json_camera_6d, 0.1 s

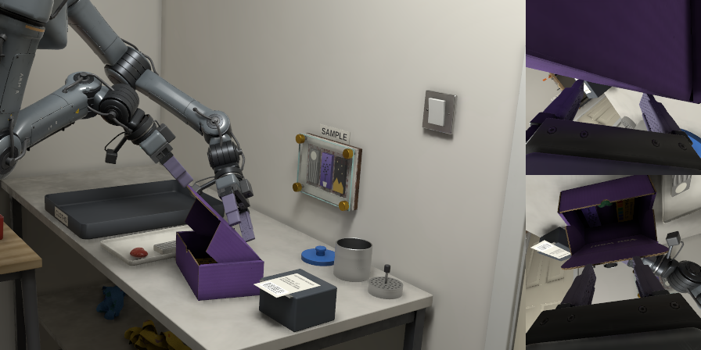R -179 1 1605, 58 71 41, -33 -25 91, 60. L -50 124 1707, 23 82 -52, 31 45 84, 90. Base. Camera 654, 5 -97 -25
{"right": {"position": [-0.179, 0.001, 1.605], "rotation": [-0.746, 0.659, -0.094, -0.335, -0.249, 0.909], "gripper": 0.060}, "left": {"position": [-0.050, 0.124, 1.707], "rotation": [-0.924, 0.351, 0.150, 0.306, 0.446, 0.841], "gripper": 0.090}, "base": [0.000, 0.000, 0.000]}

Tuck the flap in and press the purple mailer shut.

{"right": {"position": [-0.179, 0.010, 1.610], "rotation": [-0.761, 0.643, -0.092, -0.318, -0.246, 0.916], "gripper": 0.060}, "left": {"position": [-0.054, 0.121, 1.706], "rotation": [-0.924, 0.351, 0.152, 0.307, 0.444, 0.842], "gripper": 0.090}, "base": [0.000, 0.000, 0.000]}
